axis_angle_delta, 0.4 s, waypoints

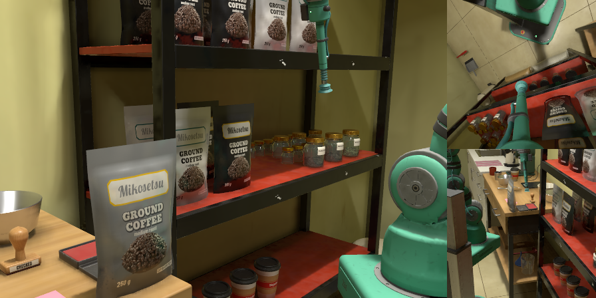R 179 -297 302, -18 -21 -96, 87 43 -26, 40. Camera 447 723 351, -3 -98 -18, -100 3 1

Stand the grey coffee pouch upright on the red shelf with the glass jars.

position: 3.9 5.6 -1.0; rotation: -0.25 0.61 0.75 24.0
